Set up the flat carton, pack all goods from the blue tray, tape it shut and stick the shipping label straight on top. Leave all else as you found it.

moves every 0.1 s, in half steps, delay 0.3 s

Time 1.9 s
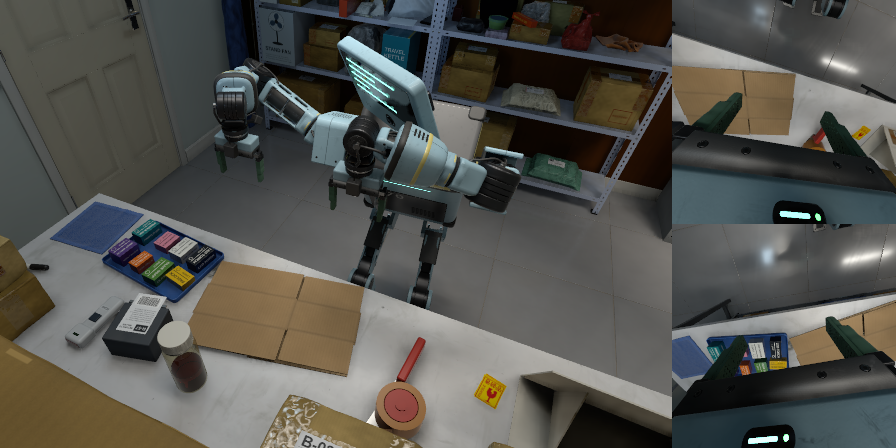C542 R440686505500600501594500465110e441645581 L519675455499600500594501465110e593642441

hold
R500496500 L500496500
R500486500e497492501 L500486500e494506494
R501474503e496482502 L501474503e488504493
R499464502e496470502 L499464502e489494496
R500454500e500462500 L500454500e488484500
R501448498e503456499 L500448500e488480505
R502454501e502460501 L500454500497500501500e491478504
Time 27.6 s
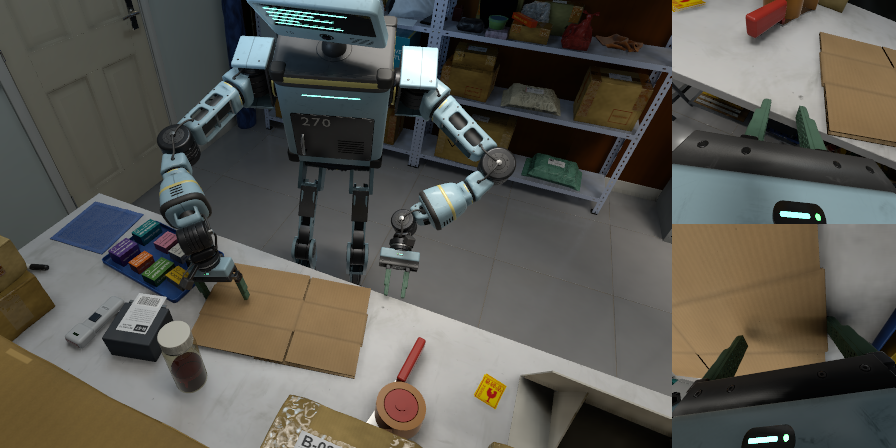C542 R435740438524597495405524520110e397665511 L549739440483548414402500519036e623675509

R499498559 L500500500
R508502569
R515504571
R516502568
R516502568
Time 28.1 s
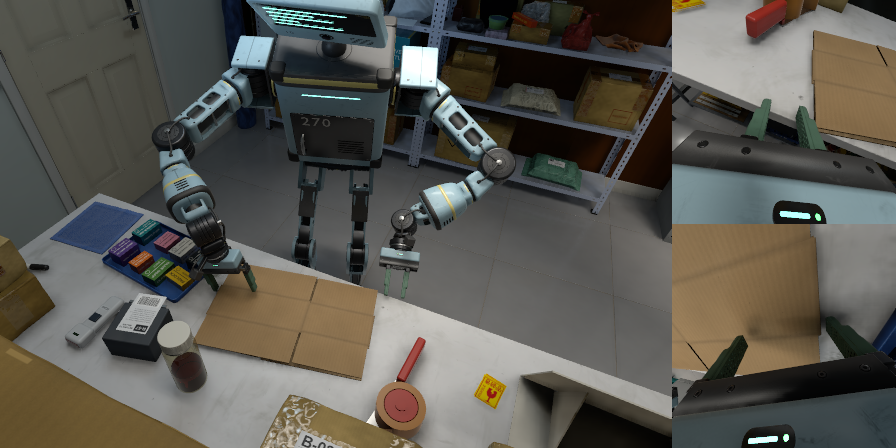C542 R439739447524597495405524520110e393664514 L549739440483548414402500519036e623675509

R513502565
R508502541
hold
R501502502
hold
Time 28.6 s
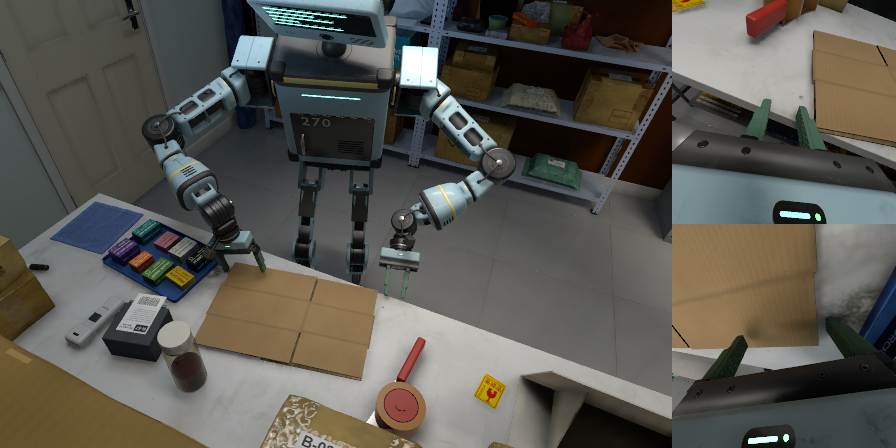C542 R443739465523597495405524520110e382664524 L549739440483548414402500519036e623675509

R500500500
R502500501500502500500 L498500499
R505500503 L493500496500502500500
R511502501500502500500e503494495 L491500497
R516502497 L492500500
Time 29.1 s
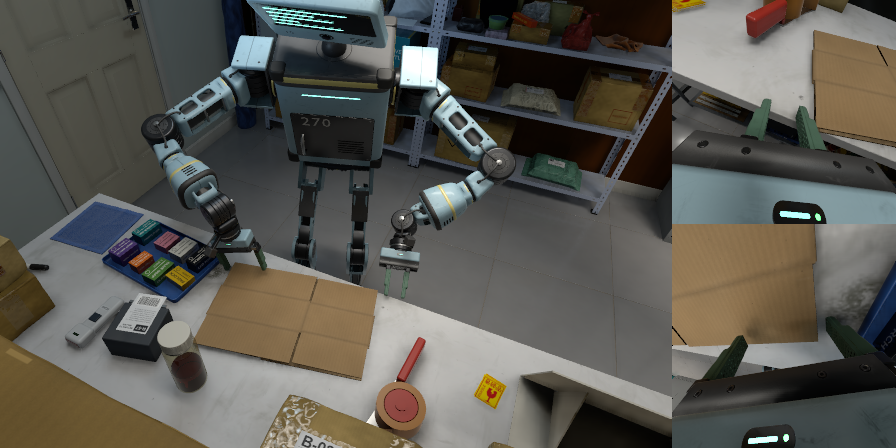C542 R443740465524597495405524520110e382664524 L549739440483548414402500519036e623675509

R520500496 L492500502
R518502497 L490500503
R511500497
R506500498
hold
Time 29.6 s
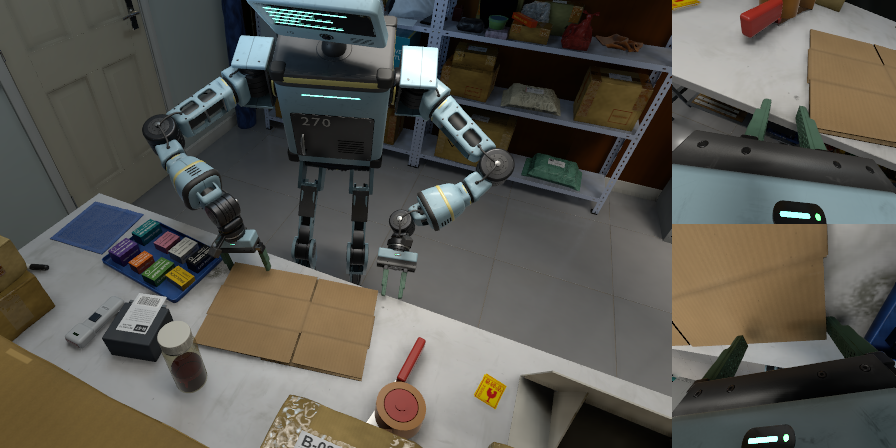C542 R446740465523597495405524521110e383664523 L547739440482548414402500520036e621675508

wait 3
R506502498
R510502497
R510500497
R508500498
hold
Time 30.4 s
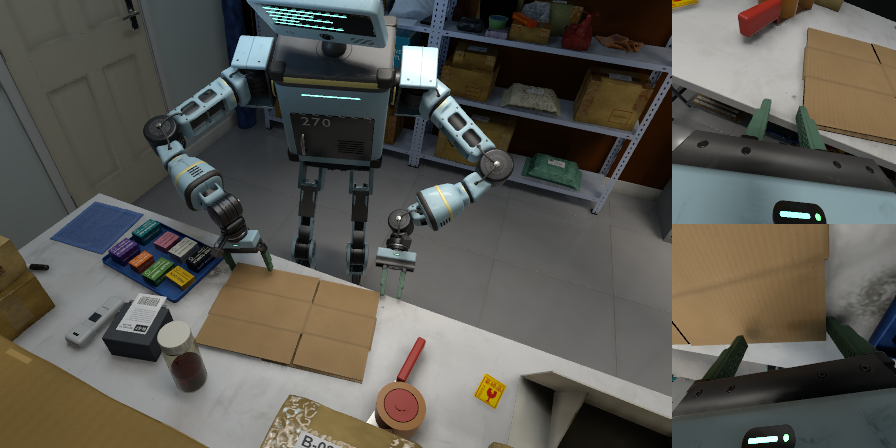C542 R448740465523597495405524521110e385664521 L546739440482548414402500520036e621676508

hold
R508490500499500496500
R512480498498500494500
R514472498498498494500
R514468498498498494500
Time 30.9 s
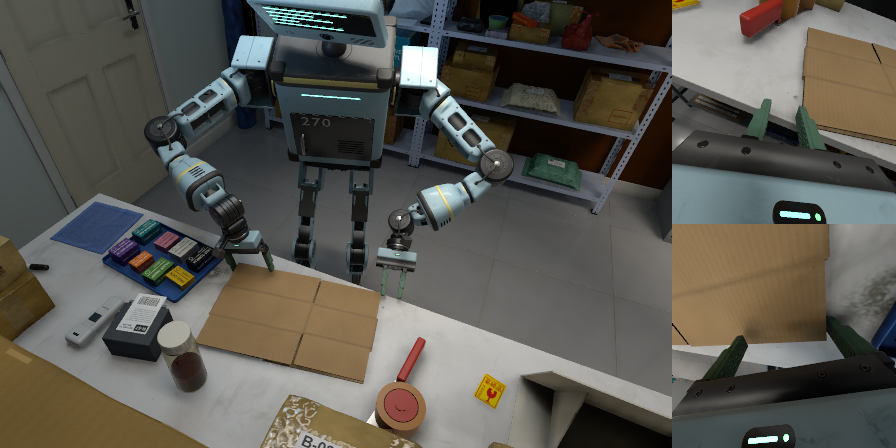C542 R448739464523597495405524521110e385664521 L547739440483548414402500520035e621676508

R516460497498500492500
R518454497498500492500
R524446495498498492500
R530438495497498490500
R538432493499498490500
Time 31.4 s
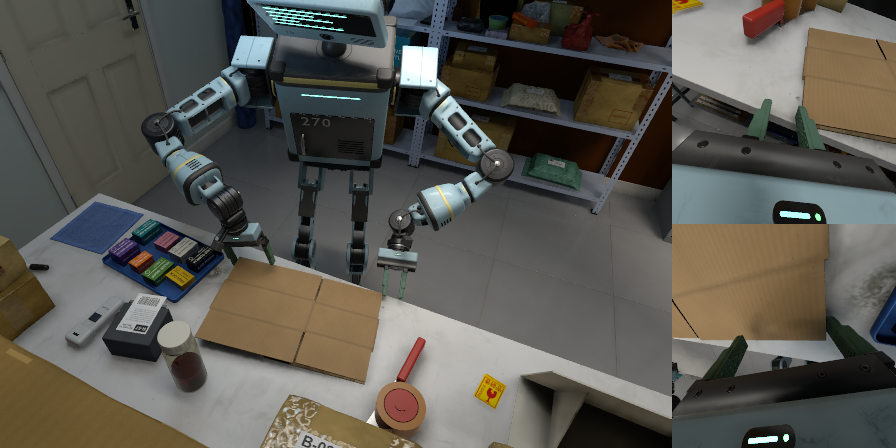C542 R450732464526596494406527521110e384662522 L548739439484548414402501519034e621676508

R548430492499498490500
R562428490e521472473
R574432488498498492500
R590440486498496492500 L473502506
R587450484501498496500
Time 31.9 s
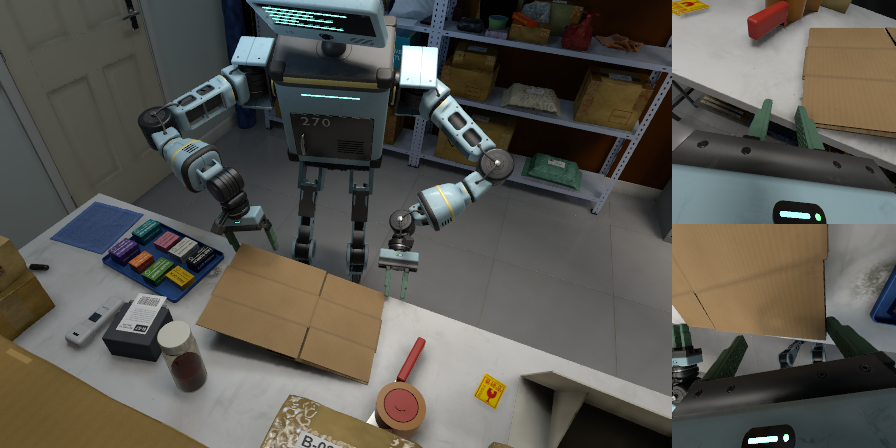C542 R455713462527596493406528522110e384654519 L550739439486548413401503517032e622675508

R580454482
R585460483499500498500
R587472482500500500500
R586480480501500502500
R586490480
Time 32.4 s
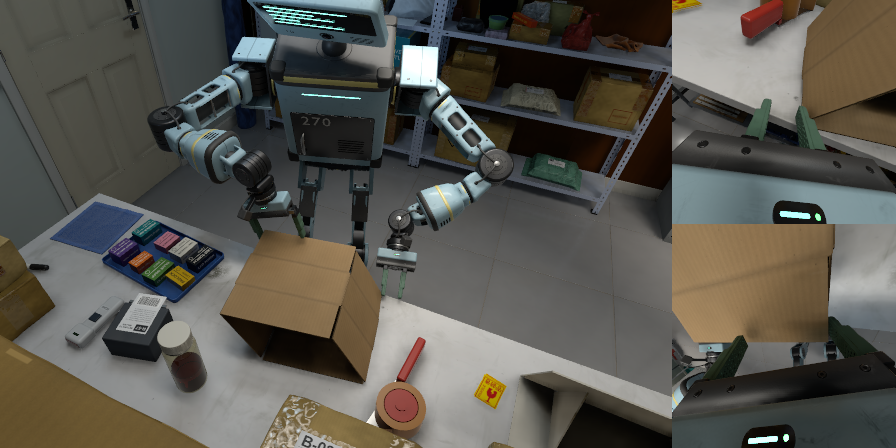C542 R474701459528596494407529521110e395650509 L547739440483548414402500519035e621676508

R584500481
R580510482
R576518483
R567524486
R557528487e555506488
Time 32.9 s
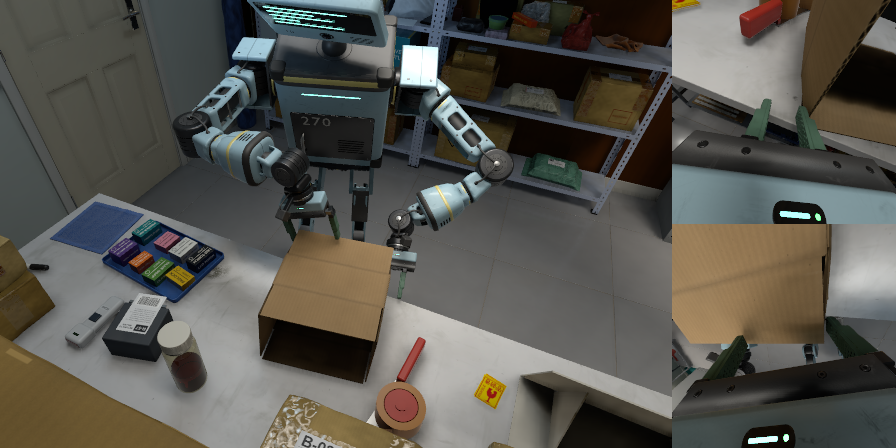C542 R499698453527596494406527521110e419648497 L547739440483548414402500520035e621676508

R551528489
R545526489
R527516494
hold
hold
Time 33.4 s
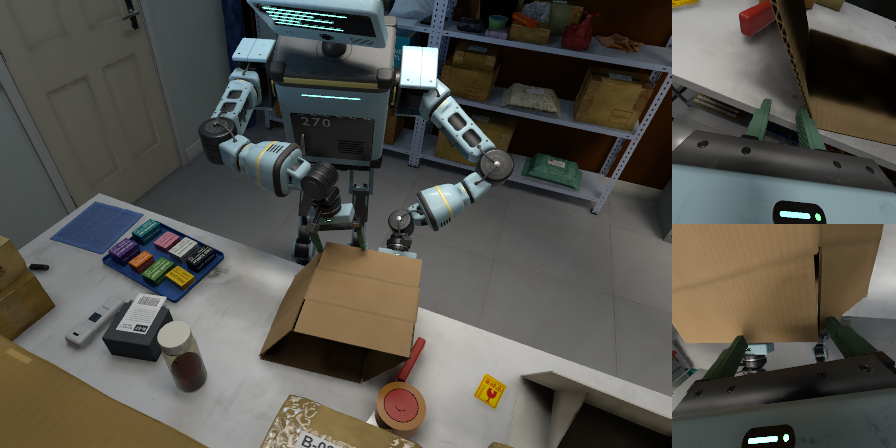C542 R513704450527596494406527521110e432649494 L547739440482548414402500520036e621676508

hold
hold
hold
hold
hold
hold
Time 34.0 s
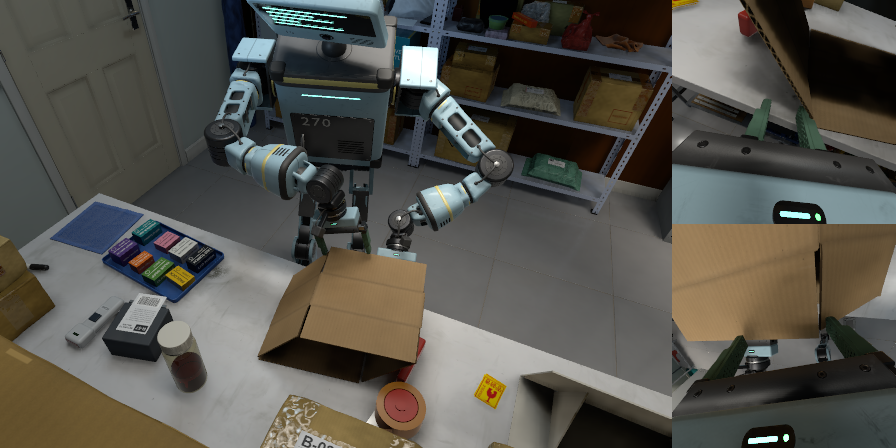C542 R515705450527596494406528521110e435650494 L546739440482549414402500520036e621676507

hold
R494498502
R465482508
R431466514
R412462518
R406470522
R406478522 L501500502
R406482520501498502500 L505494509
R404470521502498506500 L521474535498500499500
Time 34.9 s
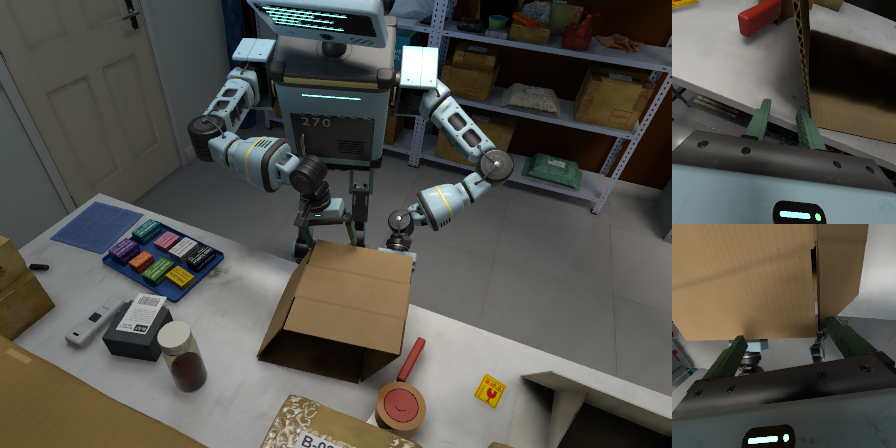C542 R503700452527596493406528521110e422648496 L546739440482548414402500520036e621676507

R406458522502500508500 L529452560492502494503e542474529
R413458522503500510500 L498446557475506480500
R418466518503500510500 L457448536457510469500
R421476515503500510500 L427452522449514461503
R423478515503500510500 L418452518446514458505
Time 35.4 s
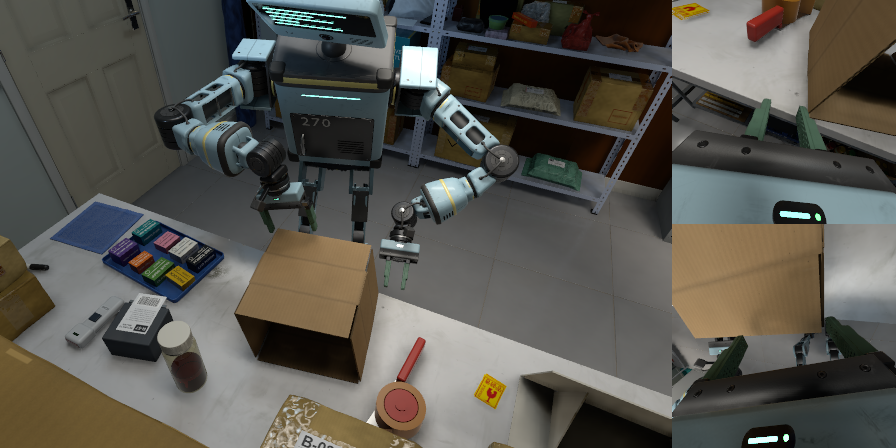C542 R478692458524597494405525521110e401644505 L550734447483547413402502521039e626673511

R428478518503494510500 L422456517449512461500
R429476519501482510492e464480532 L432464518455510468500e437528471
R432476518498462509500e464484534 L453478512471506481500
R435480520498442507492e471486530 L472492504489504493500
R439480520498432507500 L484500503
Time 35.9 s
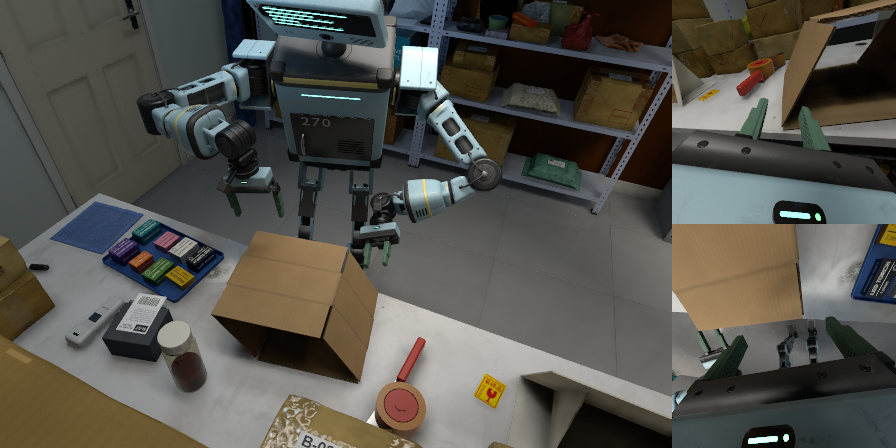C542 R457684463516599496403517519110e389640513 L533721454482511402413544521044e613682505

R439478520496428507494 L487500504500500500500
R439480518496426507500 L489502503
R437480519496426507494 L488500502
R439480518496428507500 L486500502
R439480518496428507493 L486500502
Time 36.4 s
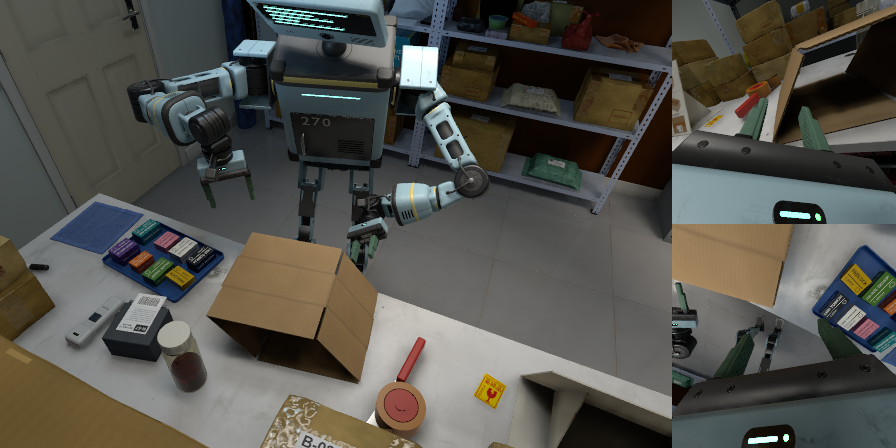C542 R439678468510599500406510469089e380636522 L525718456480500402418554517044e606685502

R439478518498428507500 L488500502
R437480519498428507494 L488500502
R439480518495428506500 L487500504
R443480517495432506500 L489500503
R464488511499456504500 L494500502
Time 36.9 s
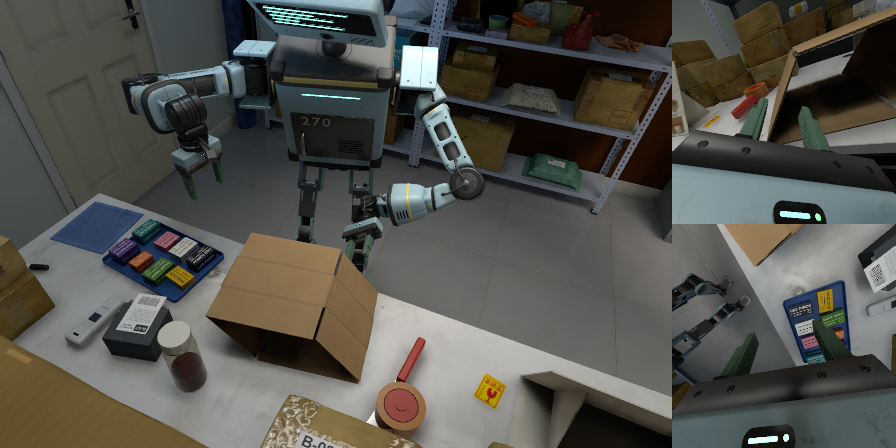C542 R423673473504600501446503416076e373636531 L522718457480500402418554517044e603687502

R489496503e496494507 L498500499
Re499494502
R500500500500500500500 L500498500
hold
R500500500
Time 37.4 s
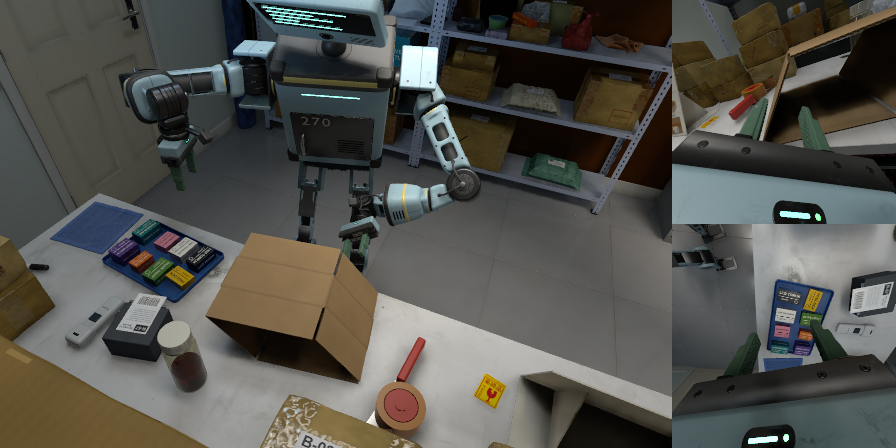C542 R411669476500600500489500401070e369635538 L519718457480500402418554517044e601688501

L503500495499500498500
L506500471497502490500
L509498447497504484500
L504496438498504488500e501470481
L495498441498502494500e490476480
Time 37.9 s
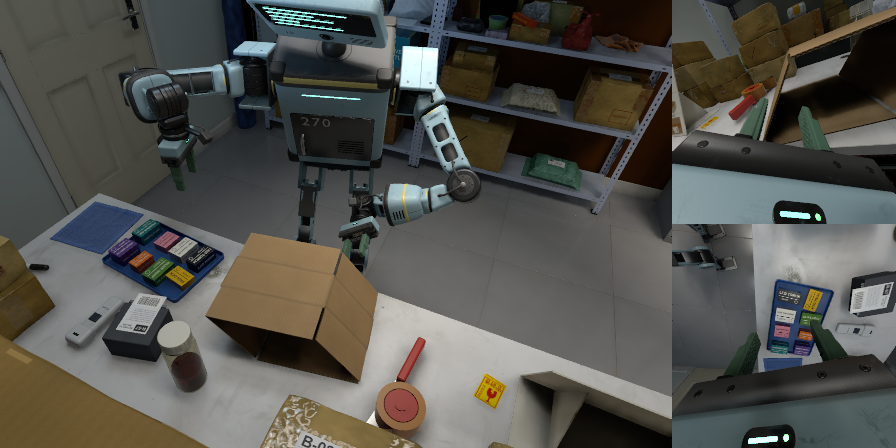C542 R411669477500600500489500401070e369635538 L520718457480500402418555517044e601688501

L487500443
L488502445
L494500466
hold
L500500500
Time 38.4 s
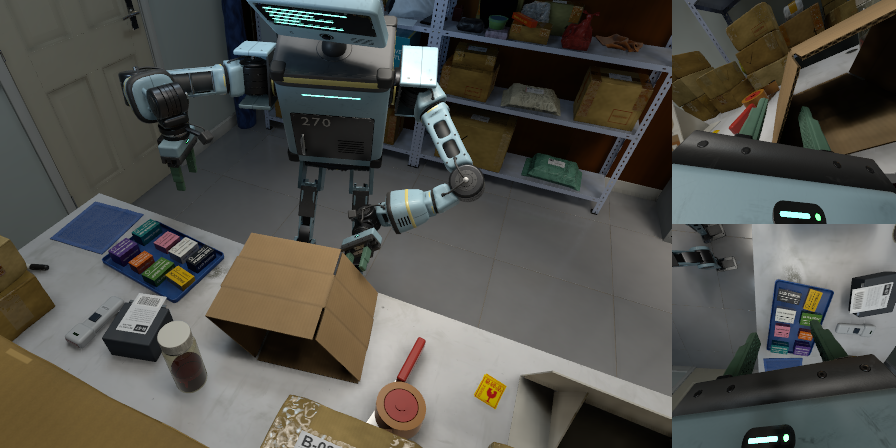C542 R411669476500600500489500401070e369634538 L519717442478500402423561517044e600682497

R500500500 L500500500500500500491
hold
L500500500500500500491
hold
L501500502500500500491
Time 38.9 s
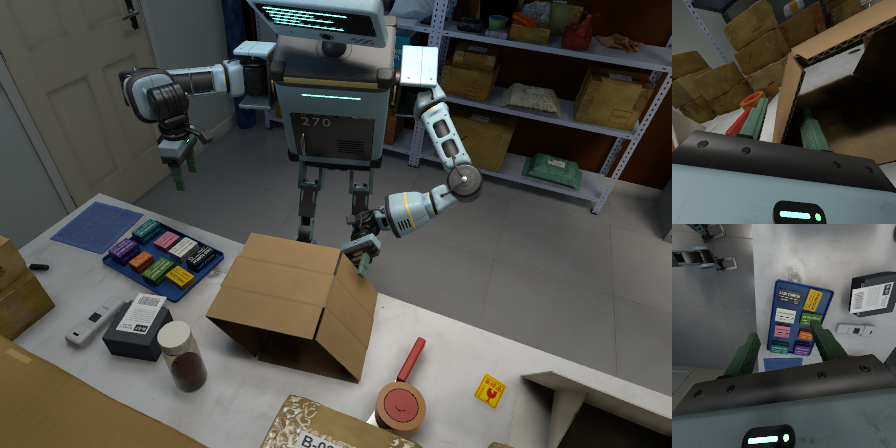C542 R411669476500600500489500401070e369635538 L519717437478500402423561517035e599681496

hold
L500500500500500500491
hold
L500500500500500500496
hold
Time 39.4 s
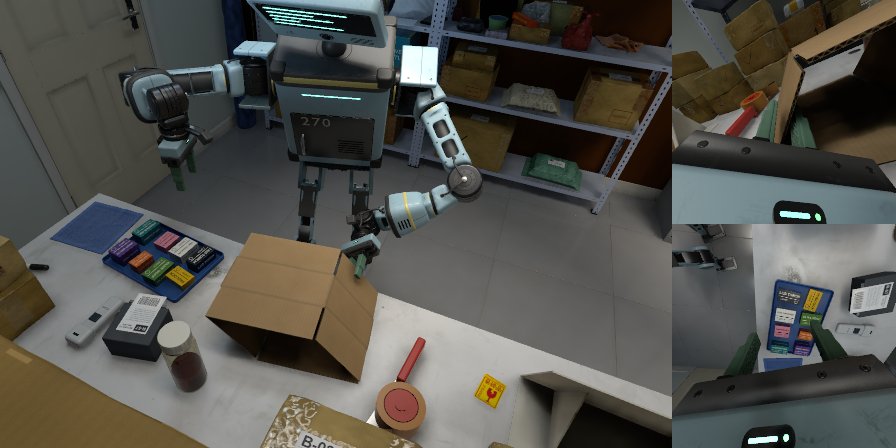C542 R411669476500600500489500401070e369635538 L519717438478500402423561517019e599681496

L500500500500500500497
hold
hold
R500490500500512500500 L509458483514506498500
R502482499500524500497 L519416465529512498500
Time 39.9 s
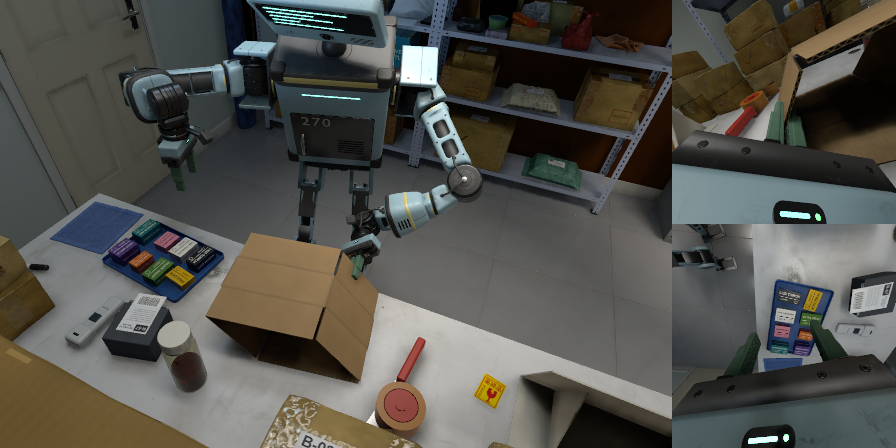C542 R411669476500600500489500401070e369635538 L519717438478500403423561518003e599681496

R505478496500526500500 L520398463536512495500e562388485
R505484496500524500500 L514408471540512494500e544388487
R507486494500524500500 L503416476541510492500
R510488493500524500500 L499426484543508491500
R514486490500522500500 L497430489543506489500
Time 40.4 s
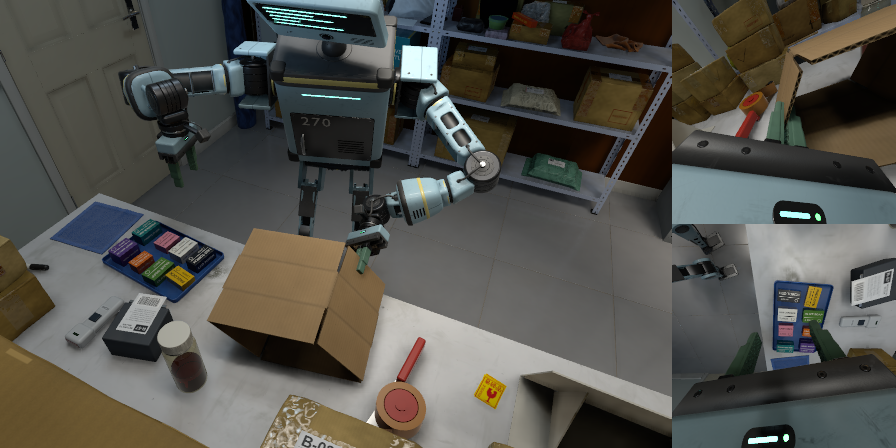C542 R412666476500600500476500403067e370633537 L522704432472517406426559533002e609667494

R517486487500522500500e512482484 L493438496543504489500
R524486482500524500500e514474483 L487448504545500489500
R527486479500526500497e517476480 L481452508547498488500e466436485
R536486473500530500500 L475458516552494486500e447454478
R547484463499534498500 L466468527562488483500
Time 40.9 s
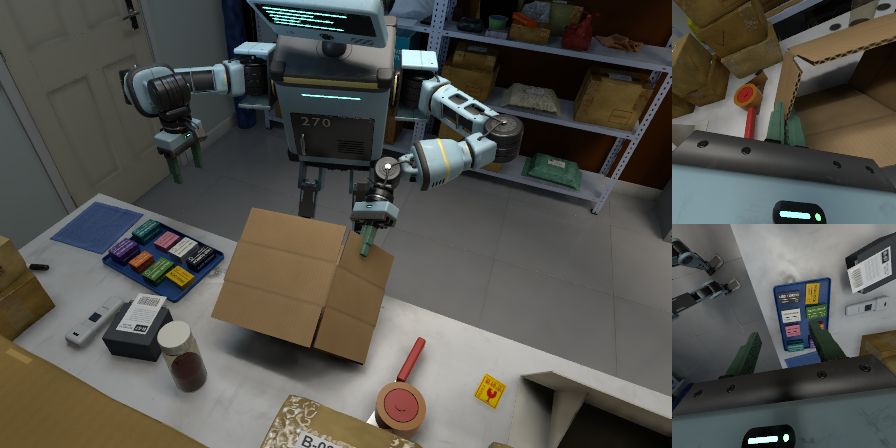C542 R415662474500600500455500410067e372631533 L521683428469554422434547558002e612640491

R554484457499534498500e541474454 L463478544562476483500
R552488459500530500500e540468461 L467494558557460487500
R546490465498526501500e538474466 L478508565546446494500
R541492471498522501497e533484471 L485514569539438499500e469494495
R536498474500520500500e532490474 L488520572536434502500e468510491
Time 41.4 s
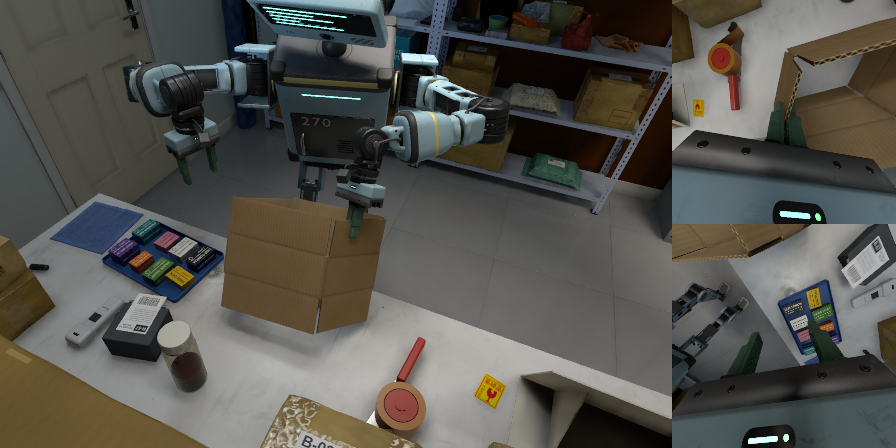C542 R426658465500600500432501427064e380624524 L514673434485589457432523570002e595625485

R532496476500518500500 L486520571532432503500e477514492
R532494474499518498500 L480516573525430505500e486508496
R530502476500520500500 L478520580519428507500e495508497
R532508476500526500500 L469508578510430505500e489496499
R534514473498536501500 L460494577505434503500e477482501
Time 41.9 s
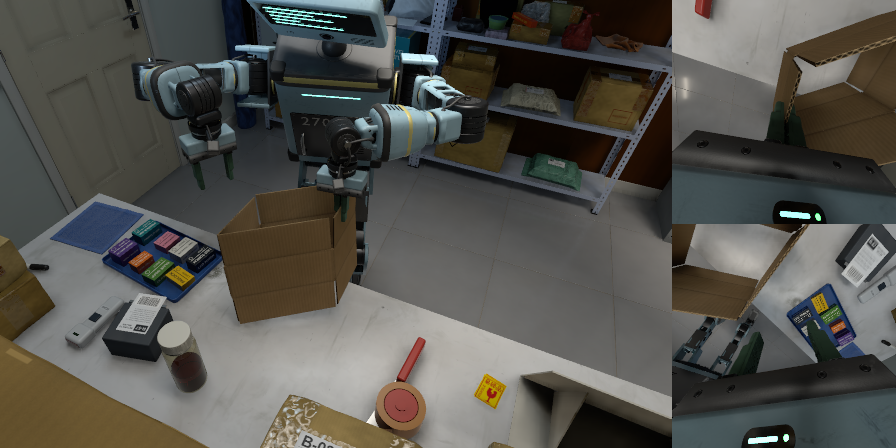C542 R436656457500600500418500442061e390619516 L509677452501599490404504527002e582624482

R523516480500530500500 L465492558502450499500
R510506491499514498500 L483494526500476500500
hold
hold
hold
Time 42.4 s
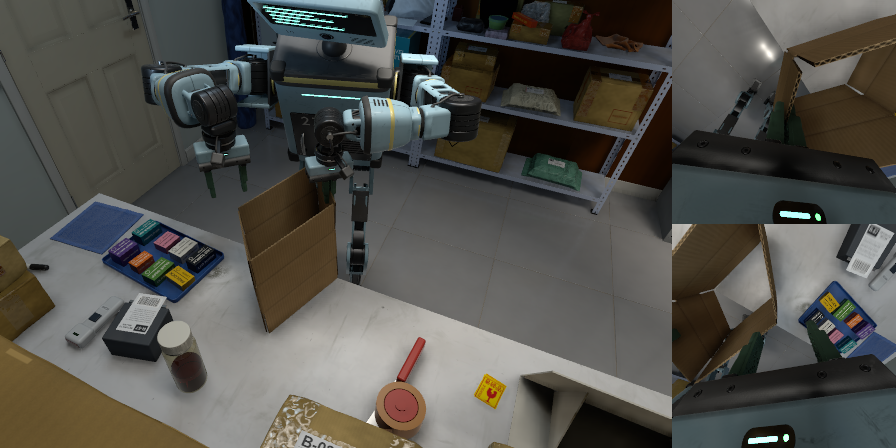C542 R444659451500600500406500465061e398619510 L501678472501600500405501468002e578622482

hold
B500501499
B501504496
B503509491
B506515485
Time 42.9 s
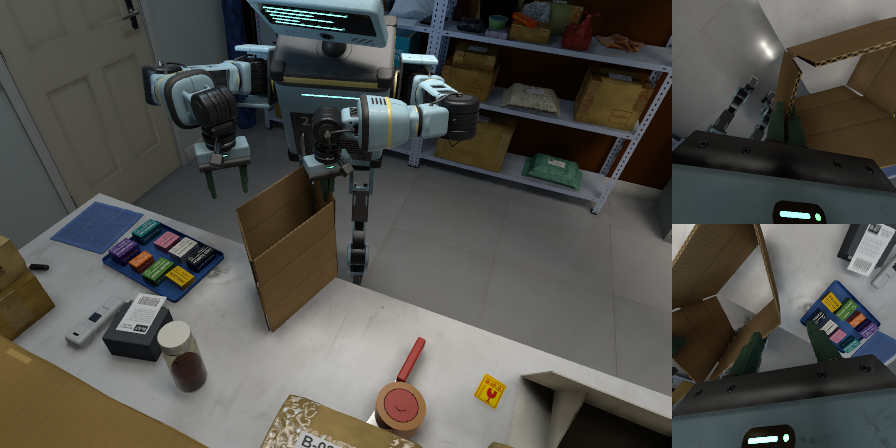C542 R445659451501600500406500466061e398619510 L501678473500600500406501466002e578622482

B508521479
R504502499 B510526473
B511531469
B512533467
B513535465
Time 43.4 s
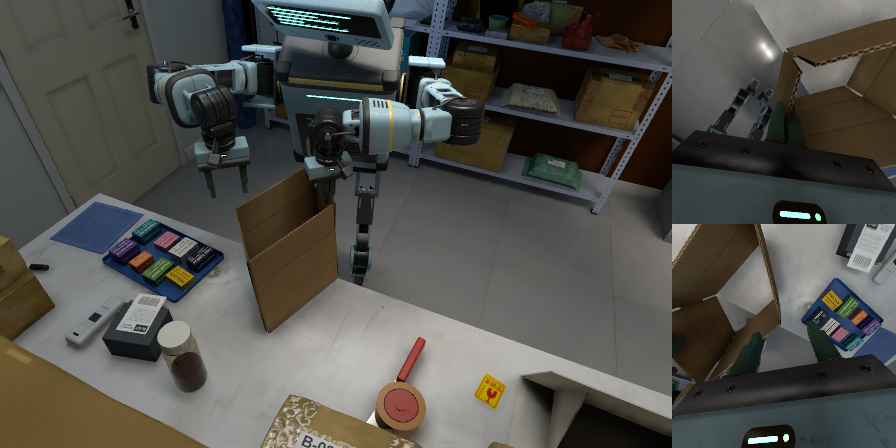C542 R445659450501600500404501471061e400619512 L502678470500600500404501471002e579622476

B514535464
R499500498 B513534464
B512533466
B511530469
B510527473
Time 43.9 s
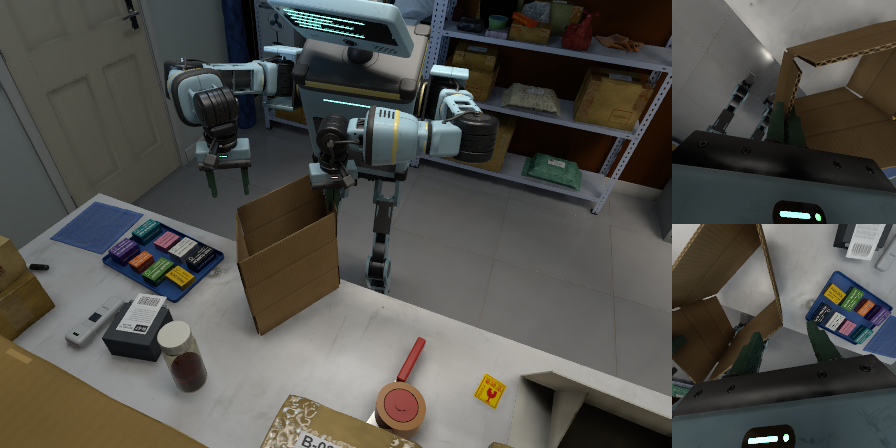C542 R445659450500600500401500483061e409619517 L505678462500600500401500483002e582622458

B508522477
B506517483
B504511489
hold
hold
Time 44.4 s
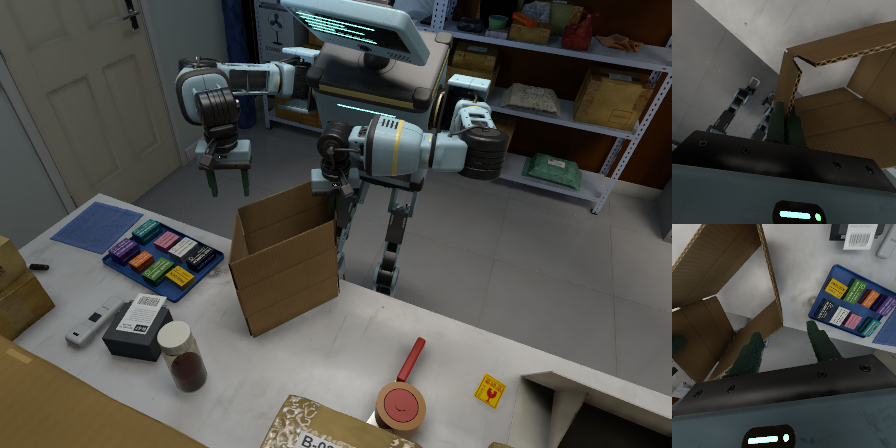C542 R446659450500600500400500494061e416619520 L506678455500600500400500494002e582622443

hold
hold
hold
hold
hold
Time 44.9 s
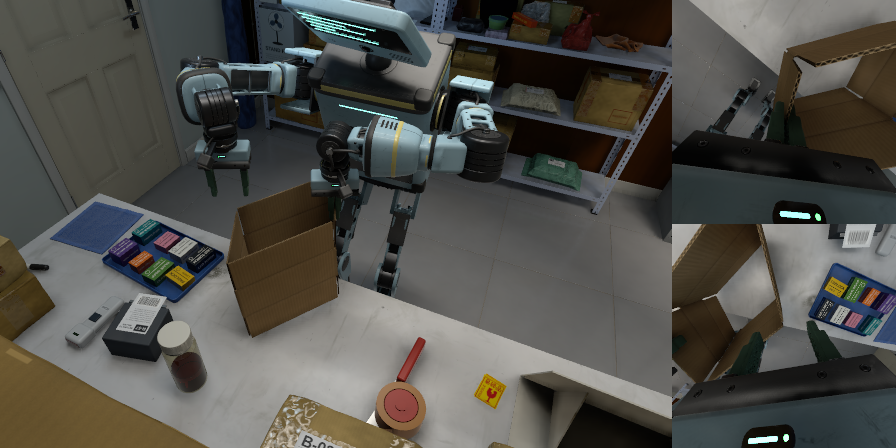C542 R445659450501600500400501495061e418619521 L505678455501600500400501495002e582622441

hold
R502512499 L503510501
R504524495 L504520499
R504530495 L504524499
R504528495 L504522499
R503518498 L503514501
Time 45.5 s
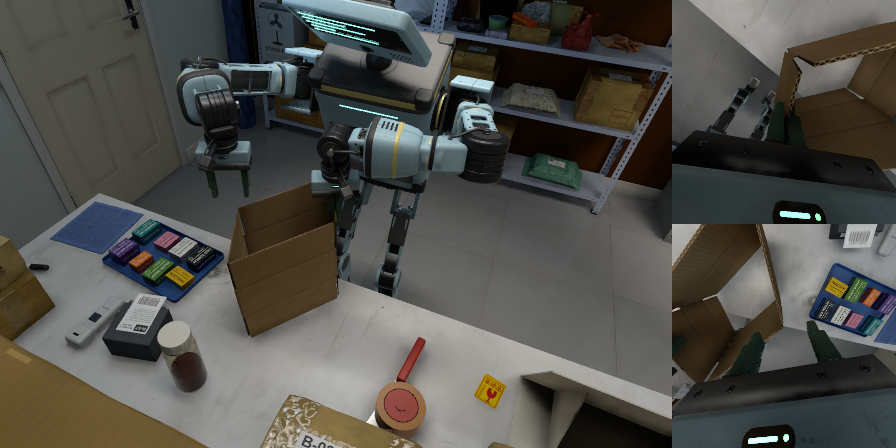C542 R446661450500600500400500495061e418620520 L506680455500600500400500495002e582623440

hold
hold
L500506500
R500504500500500500492
R507528500500502500500
R514556500500504500495
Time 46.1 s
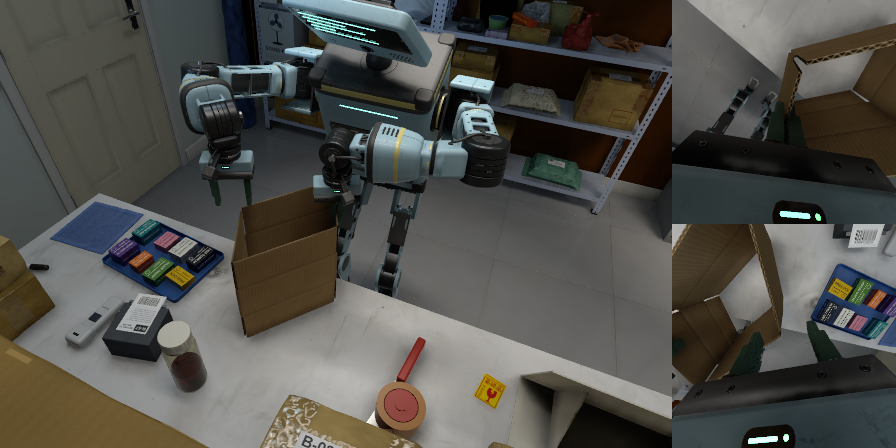C542 R447665449500600500400500495061e418622520 L507682455500600500400500495002e583625440

R513566501501504502500
R504560499500502500495
R502558499
R499554498
R500534500
